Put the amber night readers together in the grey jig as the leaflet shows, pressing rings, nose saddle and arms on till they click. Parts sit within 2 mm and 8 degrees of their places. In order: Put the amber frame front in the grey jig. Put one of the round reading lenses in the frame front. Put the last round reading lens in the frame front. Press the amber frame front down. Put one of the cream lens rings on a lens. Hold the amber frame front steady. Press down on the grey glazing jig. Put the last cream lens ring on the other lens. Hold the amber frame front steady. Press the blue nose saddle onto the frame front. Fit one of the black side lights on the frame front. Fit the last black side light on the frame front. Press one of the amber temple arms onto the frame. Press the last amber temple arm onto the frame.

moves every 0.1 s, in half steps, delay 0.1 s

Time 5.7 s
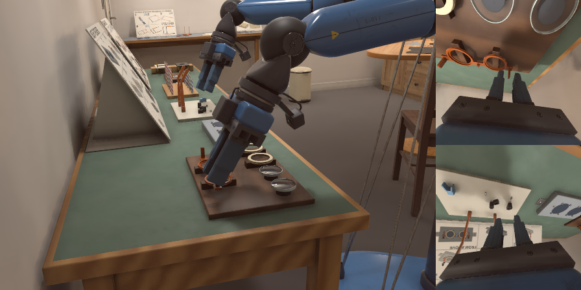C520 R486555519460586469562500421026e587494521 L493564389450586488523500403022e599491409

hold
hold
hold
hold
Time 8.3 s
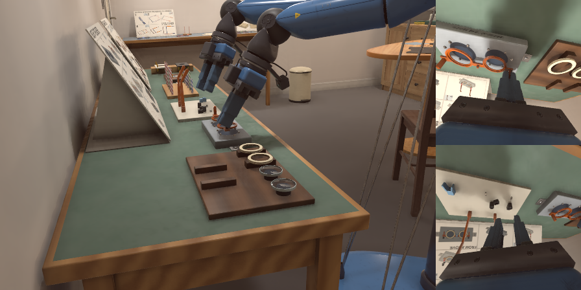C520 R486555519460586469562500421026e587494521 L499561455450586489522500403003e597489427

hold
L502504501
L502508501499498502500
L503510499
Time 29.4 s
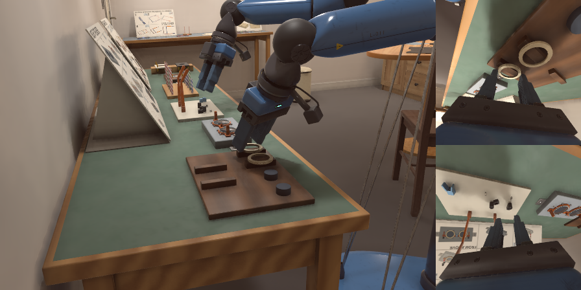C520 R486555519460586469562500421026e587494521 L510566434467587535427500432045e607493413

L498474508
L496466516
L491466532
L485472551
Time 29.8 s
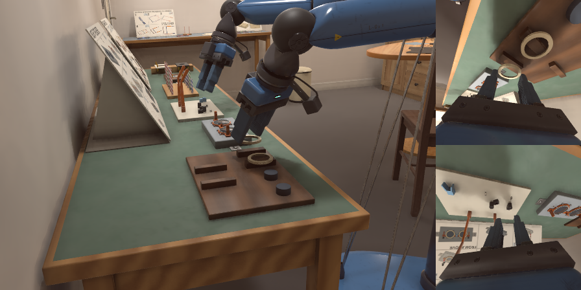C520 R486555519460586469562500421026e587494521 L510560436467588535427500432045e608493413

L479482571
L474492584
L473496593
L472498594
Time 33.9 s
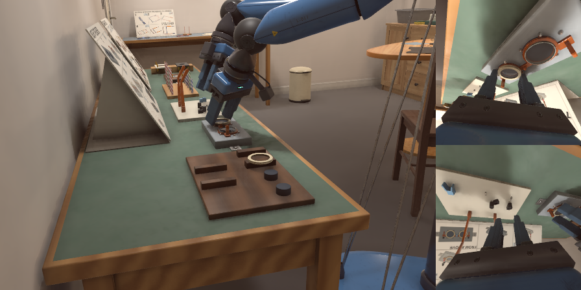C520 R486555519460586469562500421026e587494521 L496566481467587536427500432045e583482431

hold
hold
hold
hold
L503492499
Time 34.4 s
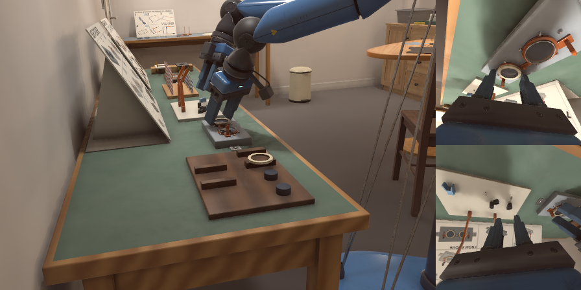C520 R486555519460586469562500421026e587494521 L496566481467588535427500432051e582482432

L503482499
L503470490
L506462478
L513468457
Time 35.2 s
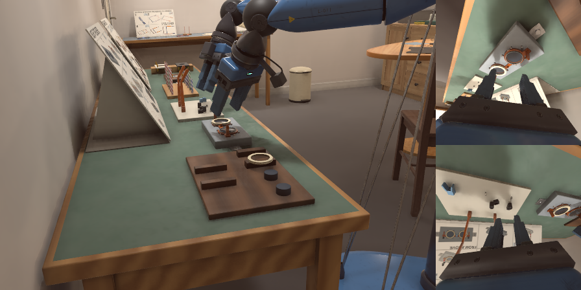C520 R486555519460586469562500421026e587494521 L501556464467588535427500432051e594489423

L530500393500500500506
L529502395
L529502395
L526504400
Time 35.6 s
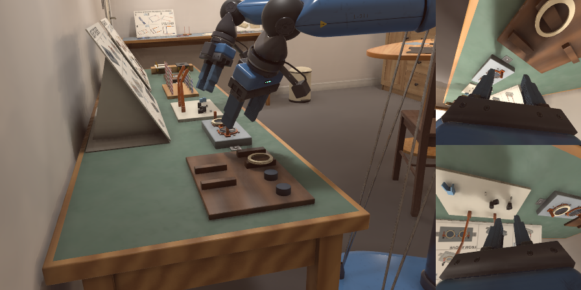C520 R486555519460586469562500421026e587494521 L507556441467587536427500432057e605492415

L524508408
L520514428
L514518451
L508520473
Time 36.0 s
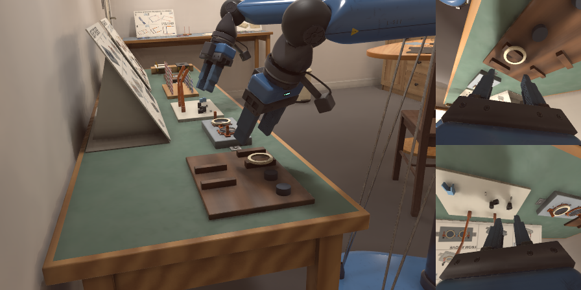C520 R486555519460586469562500421026e587494521 L513558423467587536427500432057e610493411

L503516490
hold
hold
R500500500 L500500500
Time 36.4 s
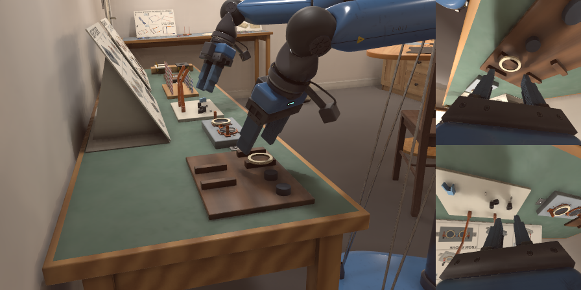C520 R486555519460586469562500421026e587494521 L513561421467587535427500432057e610493411

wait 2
L500506500
L500512500498500499500
L500518500
L501520498500498500460
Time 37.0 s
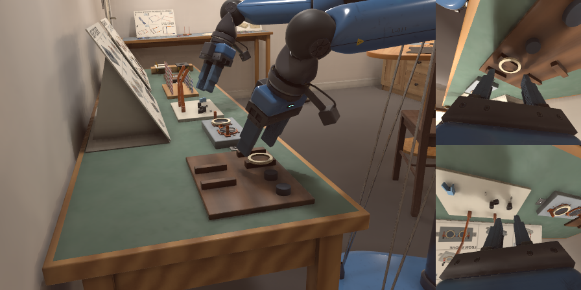C520 R486555519460586469562500421026e587494521 L513562420467588535427500432057e610493411

L503516499500500500460
L500508500500500500460
hold
hold
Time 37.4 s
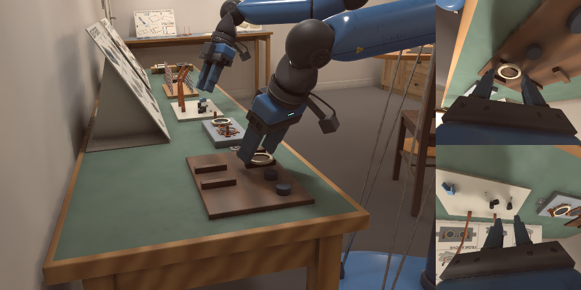C520 R486555519460586469562500421026e587494521 L513566420467588535427500432057e609493411

L502500501500500500460
L502500501500500500490
L500500500500500500490
L500500500500500500490
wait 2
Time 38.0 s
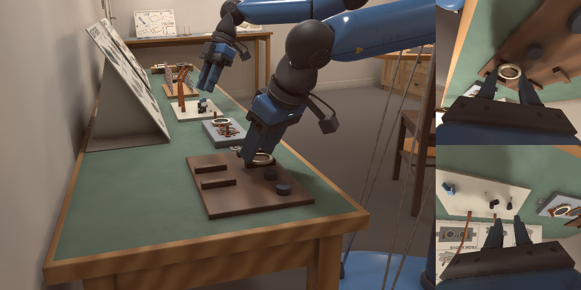C520 R486555519460586469562500421026e587494521 L513566420467588535427500432045e609493411

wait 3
L500490500
L500480500
L497470510
L493464524
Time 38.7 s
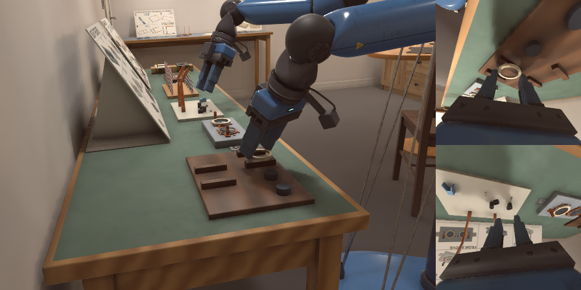C520 R486555519460586469562500421026e587494521 L513563421467588535427500432045e610493411

L486466545
L481474567
L474486587
L470496598
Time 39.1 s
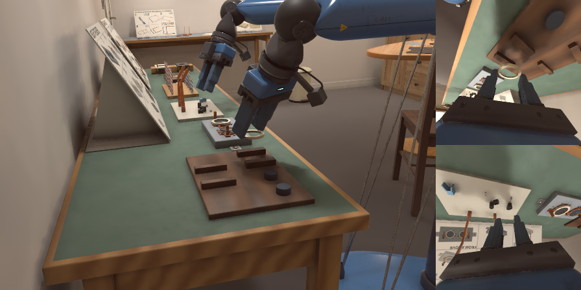C520 R486555519460586469562500421026e587494521 L510557432467588534427500432045e609493412

L469500604
L468500601
L471504592
L477510579
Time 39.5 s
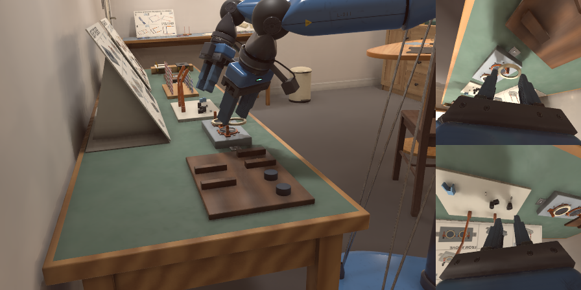C520 R486555519460587469562500421026e587494521 L503557455467588534427500432045e600491418

L486516554
L491520532
L497518514
L498512503
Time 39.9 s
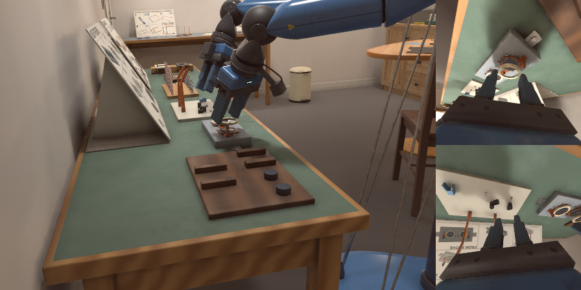C520 R486555519460586469562500421026e587494521 L500561465467588535427500432045e593488423

hold
hold
hold
L500504500
L500510500
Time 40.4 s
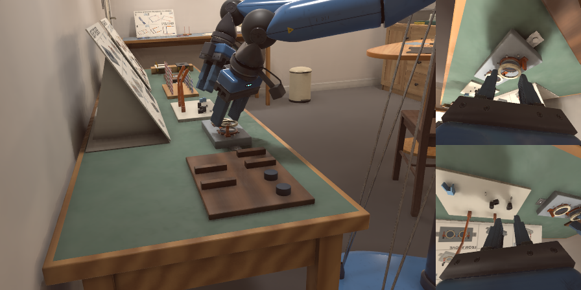C520 R486555519460586469562500421026e587494521 L499562465467588535427500432045e592488423

L499512497
L499514497
L500514500
L500514500
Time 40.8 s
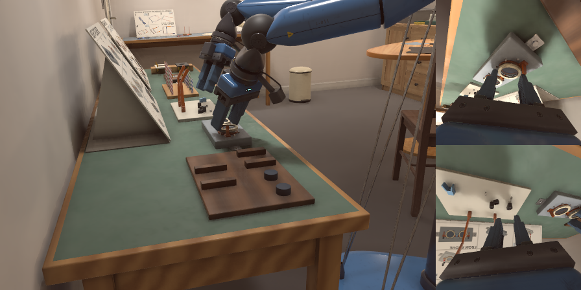C520 R486555519460586469562500421026e587494521 L499565465467588535427500432045e591487423

L503518499
L501524498
L501528498
L501526498
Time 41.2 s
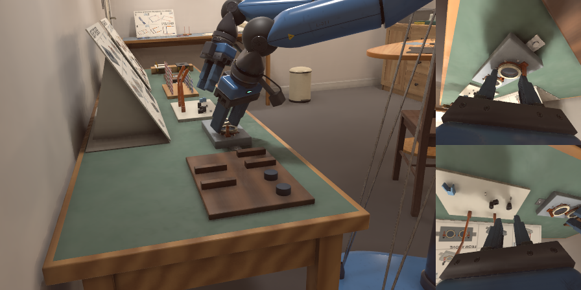C520 R487555519460586469562500421026e587494521 L499566465466587535427499432046e590487423

hold
hold
L501520498
L501514498498500499510
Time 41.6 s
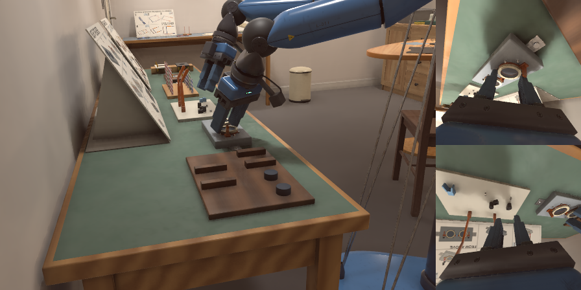C520 R487555519460586469562500421026e587494521 L499566465467587535427500431045e590487423

L501508498498500499506
L501502498
L501500498
hold
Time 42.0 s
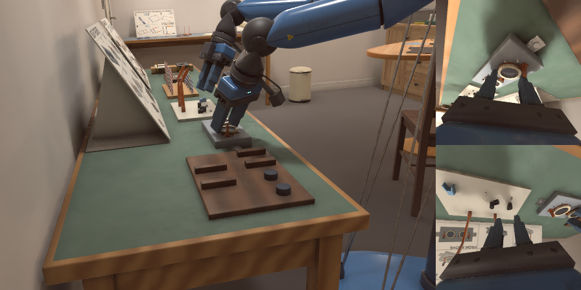C520 R486555519460586469562500421026e587494521 L499566465467588535427500431045e591488423

hold
hold
hold
R499500511500504500500 L499492502
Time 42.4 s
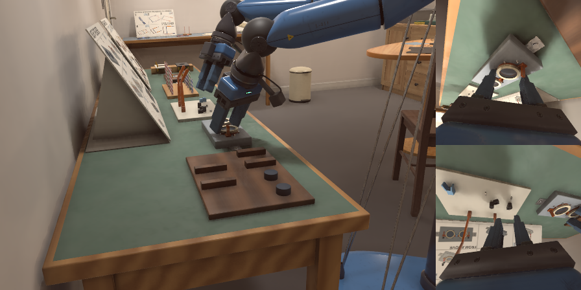C520 R486555519460586469562500421026e587494521 L499566465467588535427500431051e591487423

R495502520500510500500 L500484500
R490502538500518500500 L503474495
R488500555500524500500 L502468488500496500500
R483500571500532500500 L503466474500488500500
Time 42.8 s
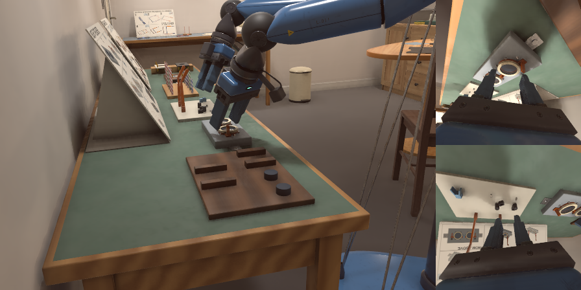C520 R485556524458587472555500417026e587494522 L499562465467588535427500431051e593488423

R481502579500536500500 L504470456500482500500
R483508575501534498500 L505482438502474501500
R484514565501530498500 L505490425502470501500
R490520547502522501500 L508496417499468502500
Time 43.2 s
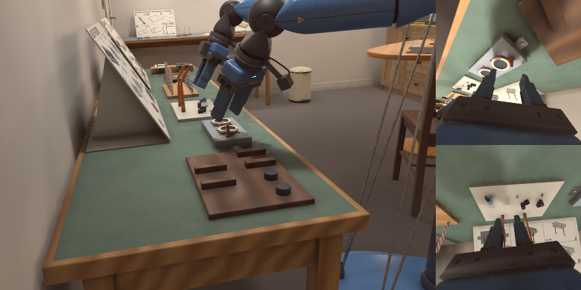C520 R481556540453587483533499406026e583493524 L500556456462587530437500422051e599491419

R493524528502514501500 L508498417501466503500
R498522515 L509498415502464501500
R500516504 L509498418500466500500
R500508500 L508498429499470502500
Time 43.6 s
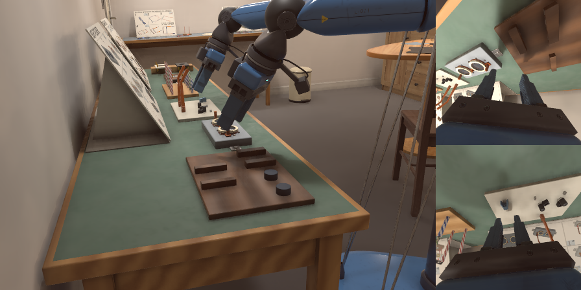C520 R479561548452587489522500402026e580492526 L502555437455587520459500409051e607493415

L505500441499474502500
L503498458500482500500
L503498474500490500500
L502500488
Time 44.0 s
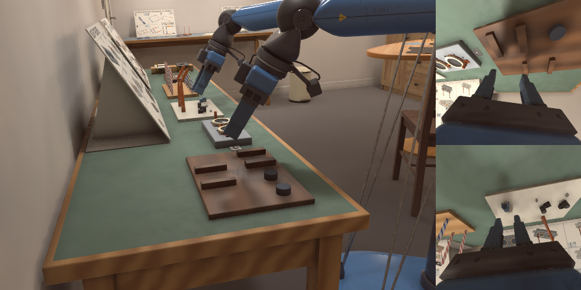C520 R479562548451587489522500402026e580492526 L503555424451587511477500403051e611494414

hold
hold
hold
R500506500500502500500
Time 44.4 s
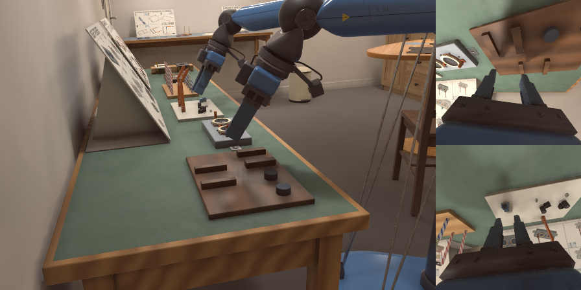C520 R479562548451587489522500402026e580492526 L504555422451587510479500402051e612494413

R502512501
R502518501
R502520501500500500474
R500516500
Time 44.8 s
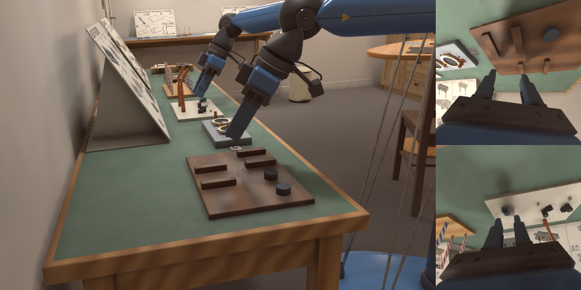C520 R480566548451587489521500402026e580492526 L504555422451587510479500402051e612494413

R500510500
hold
hold
hold
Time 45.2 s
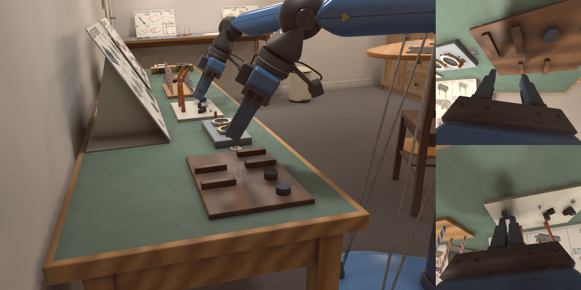C520 R479567548451587490521500402010e579492526 L504555422451587510479500402051e612494413

hold
R500496500
R500490500
R500478500
R502464497
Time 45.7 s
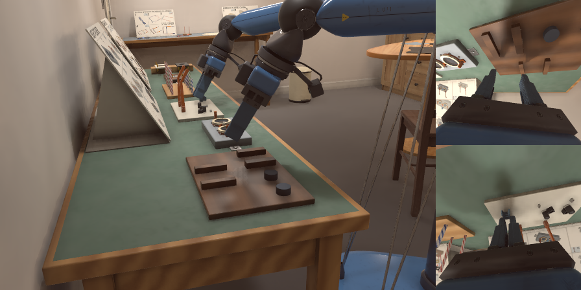C520 R479566548451587489521500402010e579492526 L504555422451587510479500402051e612494413

R503458486
R505456471
R510466450
R512478429
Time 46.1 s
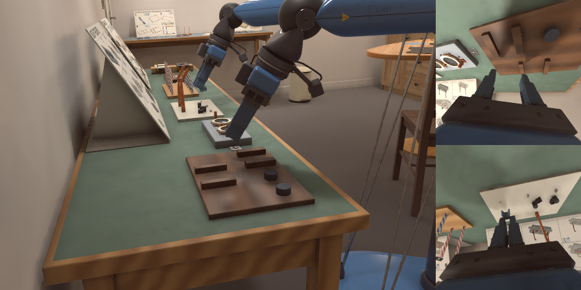C520 R480557543451587490521500402010e583493524 L504555422451587510479500402051e612494413

R515490412
R518496402
R519498401
R520500399
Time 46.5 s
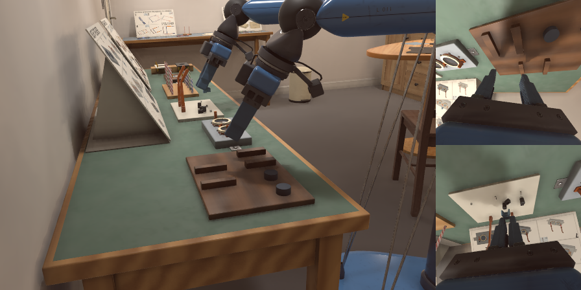C520 R484555523452587490521501402010e591494520 L504555422451587510479500402051e612494413

R518500398
R518500398
R520500399
R520500399
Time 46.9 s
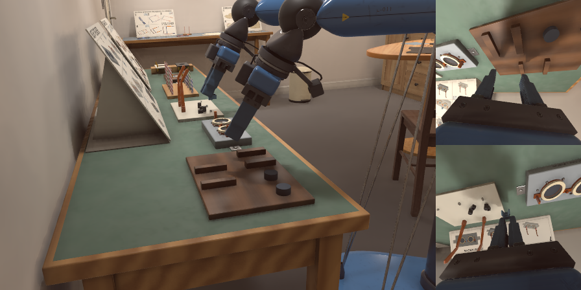C520 R489555501451587490521501402010e596495517 L504555422451587510479500402051e612494413

R518500398
R518502402
R515506417
R512512433
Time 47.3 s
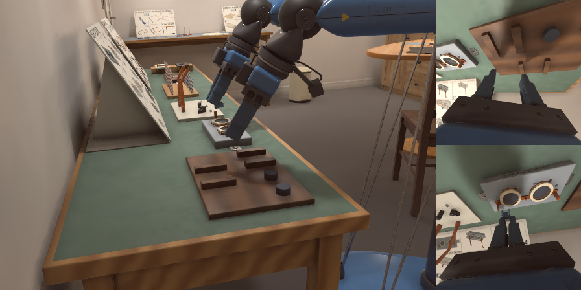C520 R493555479451587490521501402010e595495516 L504555422451587510479500402051e612494413

R509518455
R506520473
R502518488
R502512497
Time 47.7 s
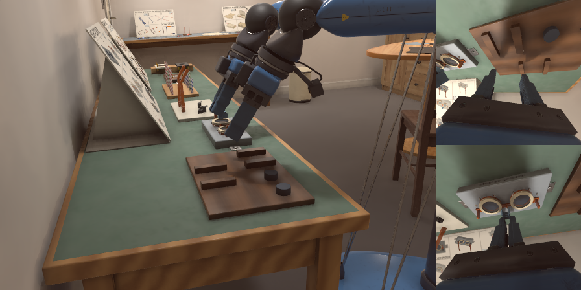C520 R494559470451587490521500402010e593494514 L504555422451587510479500402051e612494413

R500506500
hold
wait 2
R502500501
R502502501
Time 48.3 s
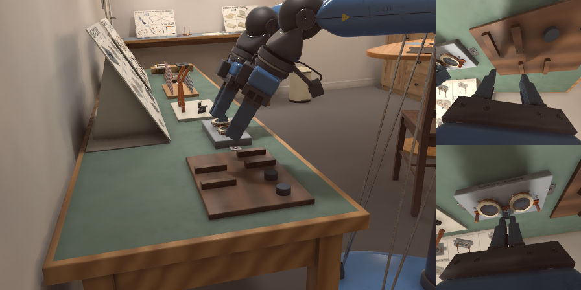C520 R494561470451587489521500402010e592494513 L504555422451587510479500402051e612494413

R502504501
R502506501
R502508501
R500508500
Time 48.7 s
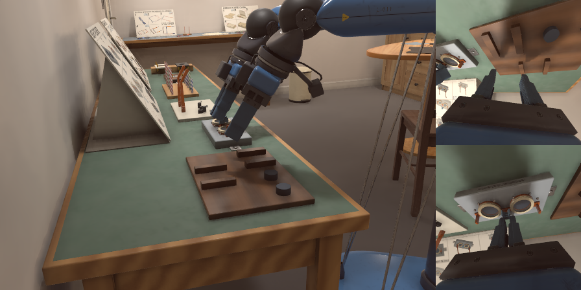C520 R495562470451587489521500402010e592494513 L504555422451587510479500402051e612494413

R500508500
hold
hold
R500500500
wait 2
R500502500
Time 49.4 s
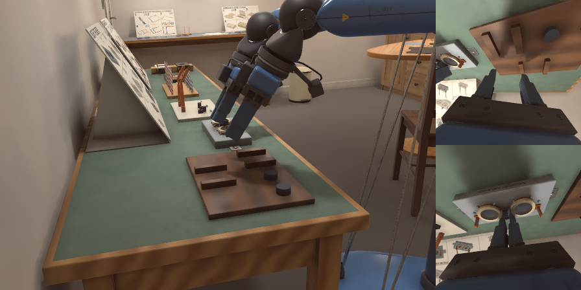C520 R495563470451587489521500402010e592494513 L504555422451587510479500402051e612494413

R500506500
R502510501
R502516501
R502520501
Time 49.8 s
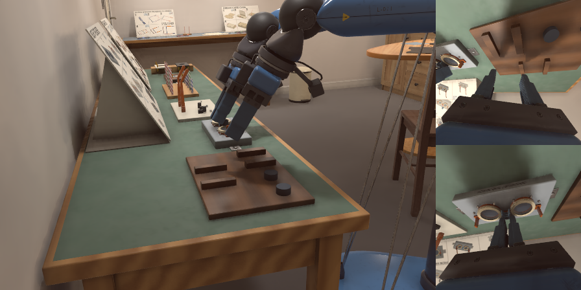C520 R495563470451586489521500402010e592494513 L504555422451587510479500402051e612494413

R502520501
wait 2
R502514501
R502510501499500497510
R502504501499500497507
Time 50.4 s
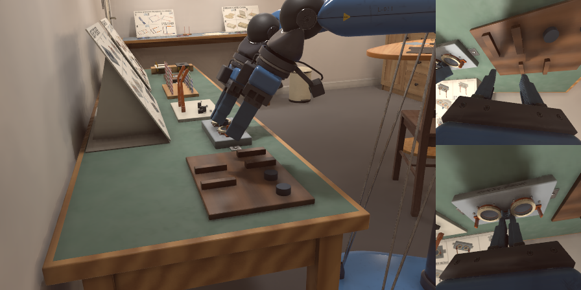C520 R495564470450586489521500402010e592494513 L504555422451587510479500402051e612494413

R502500501
R502500501501500498500
hold
hold
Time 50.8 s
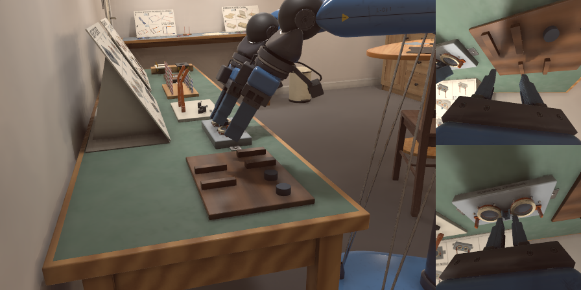C520 R495564470451587489521500402020e592494513 L504555422451587510479500402051e612494413

hold
hold
hold
hold
R500490500
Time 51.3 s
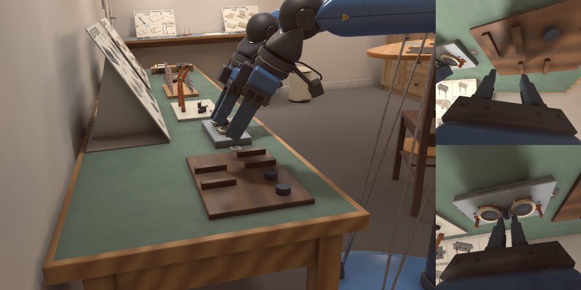C520 R495564470452587489521500402017e592494513 L504555422451587510479500402051e612494413

R499482502
R499476511500506500500
R494472522500512500507
R489474540500518500500
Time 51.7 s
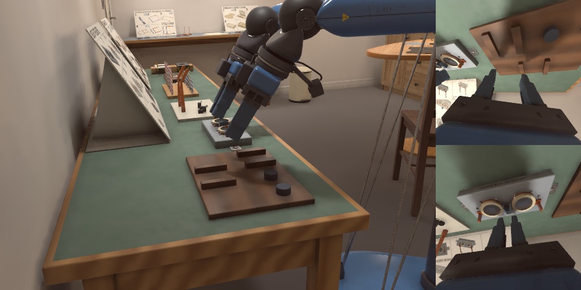C520 R494559472451587491518500402017e593494514 L504555422451587510479500402051e612494413

R486480558500526500500
R482488573500536500500
R479496582500540500500
R477498586500542500500
